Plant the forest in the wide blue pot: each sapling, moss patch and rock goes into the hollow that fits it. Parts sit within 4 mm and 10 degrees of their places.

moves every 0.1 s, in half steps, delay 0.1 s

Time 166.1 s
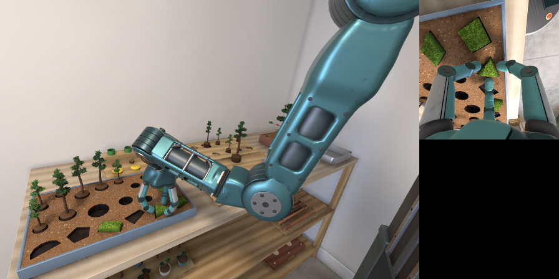C522 R470607369501600500490500401036t500473652i523513652m477513652e529559330

R504442508500502500500t500491500i508505500m492505500
R511450522500504500500t500493500
R520466536500506500500
R533486558500510500500
R542498575500512500500
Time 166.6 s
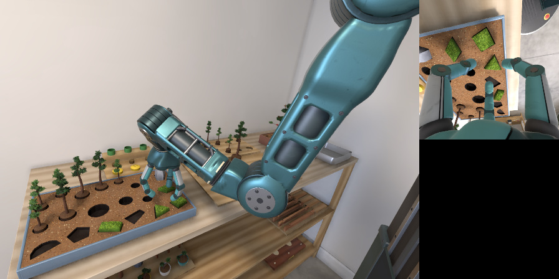C522 R472596374500600500487500401055t500464652i531518652m469518652e528558332

R552506588501514498500
R554508595501514498500
R556512599501516498500
R556514599502516501500
R557514598502516501500
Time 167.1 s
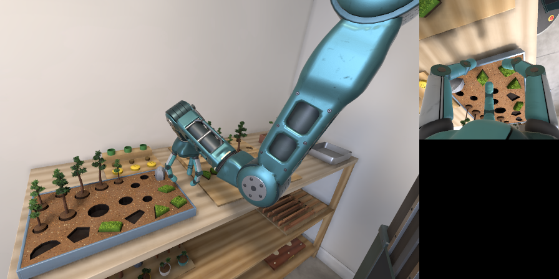C522 R486598398501600500474500403056t500464652i531518652m469518652e529558338

R559514599503516500500
R559514599501516498500
R557514598501514498500
R557514598502514501500
R557518595502514501500
